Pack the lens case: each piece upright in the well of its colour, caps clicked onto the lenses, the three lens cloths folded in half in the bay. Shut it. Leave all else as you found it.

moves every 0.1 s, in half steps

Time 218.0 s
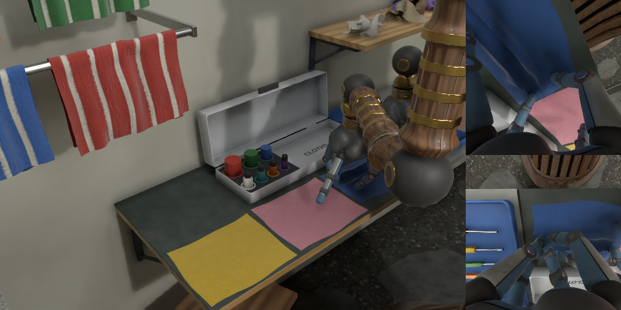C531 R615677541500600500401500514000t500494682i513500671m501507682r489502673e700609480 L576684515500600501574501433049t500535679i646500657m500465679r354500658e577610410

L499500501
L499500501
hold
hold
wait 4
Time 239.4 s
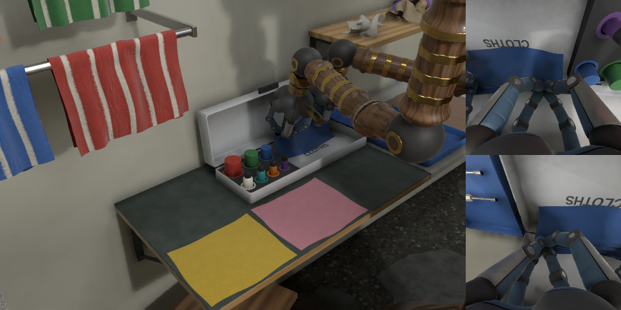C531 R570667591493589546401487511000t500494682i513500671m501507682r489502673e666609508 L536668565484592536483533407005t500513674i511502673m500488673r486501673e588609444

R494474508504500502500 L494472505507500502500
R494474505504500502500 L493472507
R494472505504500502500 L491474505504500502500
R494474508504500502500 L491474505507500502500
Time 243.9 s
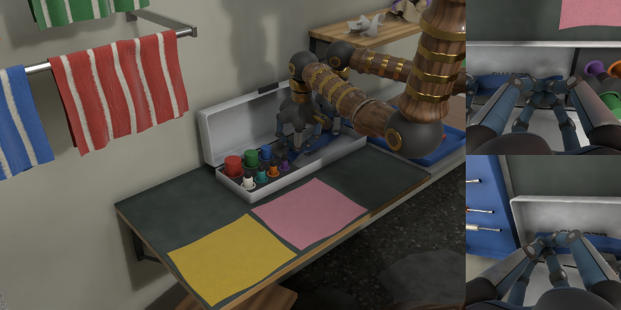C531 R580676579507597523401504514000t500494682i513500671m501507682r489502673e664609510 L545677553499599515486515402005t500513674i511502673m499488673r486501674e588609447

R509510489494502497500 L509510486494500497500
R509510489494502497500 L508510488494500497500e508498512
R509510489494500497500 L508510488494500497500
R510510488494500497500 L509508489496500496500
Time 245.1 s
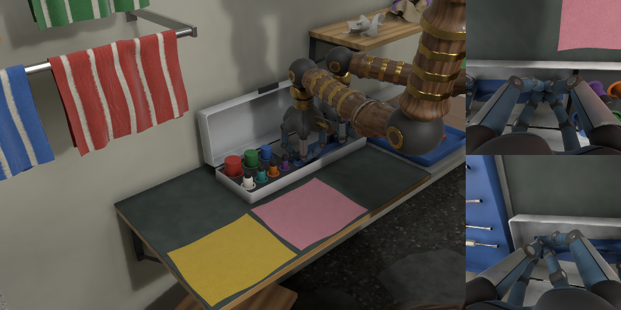C531 R584681574513598513402510515000t500494682i513500671m501507682r489502673e664609510 L549682547505600506486506401005t500513674i511502673m499488673r486501674e589608448

Rt500527484i490500494m499463476r516498490 Lm501517489
Rt500513493i496500498m499477486r508498495 Lt500497497i492498495m501510494r510499494
Rt500495497i507500504m499501495r493498502 L500498500t500508502i507498502m501495501r496499501
Rt500480497i515500507m499521496r483499505 Lt500516505i517498506m501484505r486499505
Rt500478497i516500507m500525497r480499506 Lt500516505i519498506m500482505r483500505
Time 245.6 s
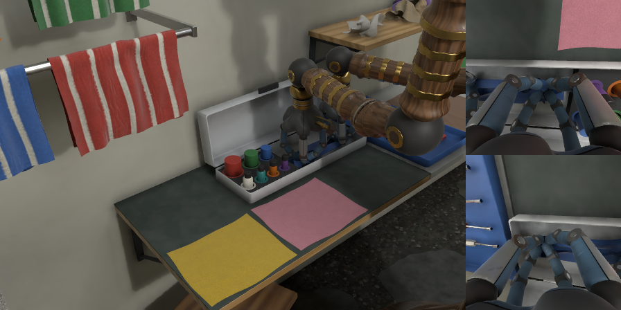C531 R584681574513598513402511515011t500483680i522500676m500514678r479500676e664609510 L549682548505600506486506401025t500524677i520500676m500479676r479500676e589608449

Rt500481500m500522500r486500505 Lr487500504
Rt500492499i505500502m500511501r494500502 Lt500503501i506500502m500494502
Lm500499501
Rt500500499
R500498500
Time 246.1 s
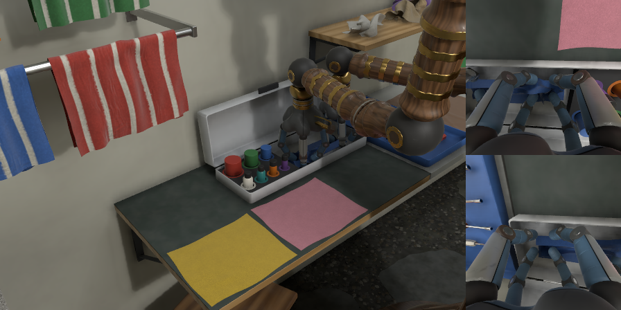C531 R584681574513598513402511515040t500470678i530500679m500530679r470500679e664609510 L549682548505600506486506401040t500530679i530500679m500470679r470500679e589608449

hold
hold
R500498500 L500498500
hold
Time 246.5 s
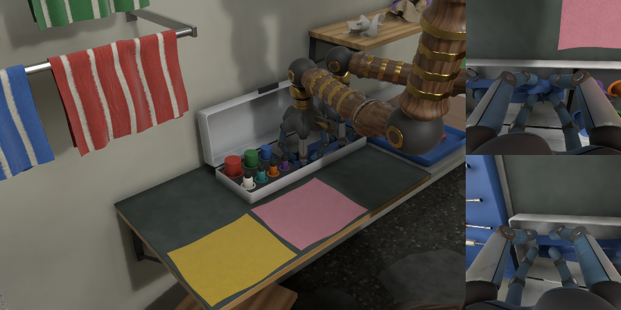C531 R584681574513598513402511515040t500470679i530500679m500530679r470500679e664609510 L549682548505600506486506401040t500530679i530500679m500470679r470500679e589608449

L500498500
hold
R500498500
hold
hold
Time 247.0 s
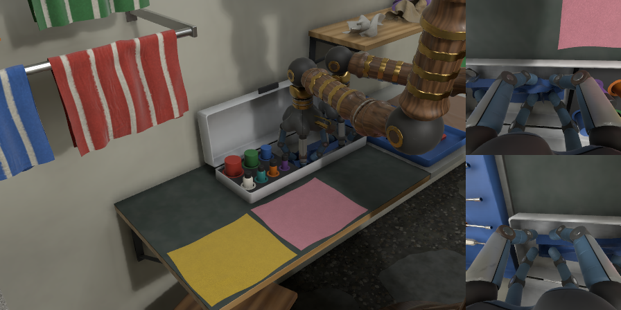C531 R584681574513598513402511515040t500470679i530500679m500530679r470500679e664609510 L549682548505600506486506401040t500530679i530500679m500470679r470500679e589608449

hold
R501488499 L500488500
R500478500 L500478500
R500476500 L500474500
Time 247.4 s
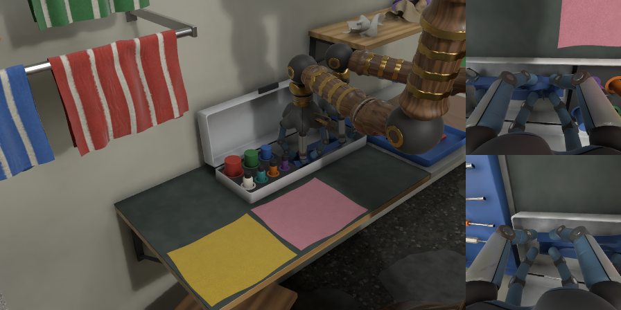C531 R583678575513598513402510515040t500470679i530500679m500530679r470500679e664609510 L549679548505600506486506401040t500530679i530500679m500470679r470500679e589608449

R499474501 L499474501
R496470504504498502500 L494470505503500503500
R493468507510498505500 L491466511504500504500
R491466511514498506500 L490462515507500507500
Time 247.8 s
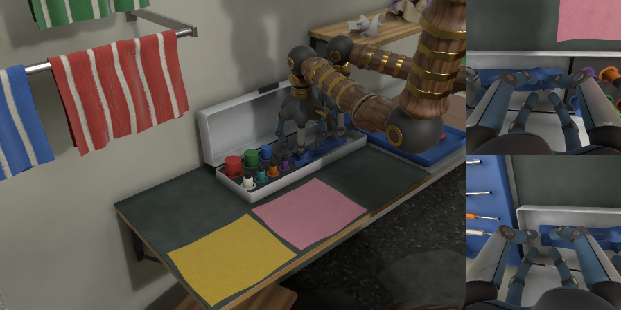C531 R582672576510598518401507515040t500470679i530500679m500530679r470500679e664609510 L547673550503600508486508401040t500530679i530500679m500470679r470500679e589608450

R488464514517498506500 L488460519508500509500
R487462515518498508500 L484460521508500509500
R488464514517498509500 L484462521505500509500
R494478508510500505500 L491476511503500506500
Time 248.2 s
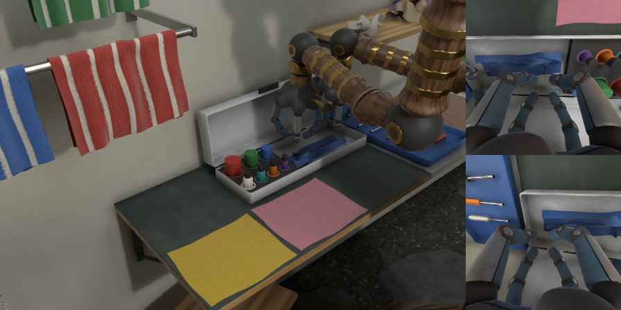C531 R579664580504595530401500514040t500470679i530500679m500530679r470500679e666609508 L543664555497599513485512402040t500530679i530500679m500470679r470500679e590608452

R499494501504500502500
L500498497501500501500
hold
Rt500502500i497500500m500497500r503500500 L501500499t500497500i496500500m500503500r502500501
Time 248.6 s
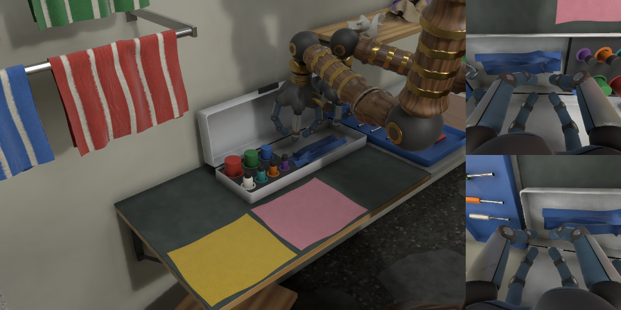C531 R579664580504595531401500514040t500470679i530500679m500530679r470500679e666609508 L543664555496599513485512402040t500530679i530500679m500470679r470500679e590608452

R503508494496500498500t500504500i495500500m500495500r505500500 L509508497500500497500t500495500i495500500m500505500r504500500
R506516492490502498500t500504500 L516516496497500494500r505500500
R507520490489502497500t500502499i496500498m500496498r505500498 L519520494496500493500t500497499i494500498m500505498r505500498
R507520490489500497500t500508496i488500494m500487494r513500494 L519520494496500493500t500493497i488500495m500511495r511500495
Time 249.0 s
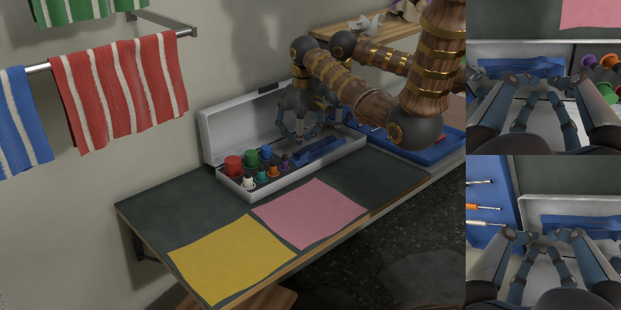C531 R580668578506597524401503514031t500474678i524500678m500524678r476500678e666609509 L546668554500599511486511402029t500524678i524500678m500476678r475500678e590608452

R507520490490500498500t500501500i498500499m500497499r503500499 L519520494499500493500t500499500i500499500m500501500r501500500
R507520490490500498500t500505498i493500497m500492497r508500497 L517520495499500493500t500501501i503500501m500498502
R507520490490500498500t500507497i489500495m500489495r511500495 L519522494496500493500
R507518490487502498500t500498502i505500503m500506503r494500503 L517520495496500493500m500497501
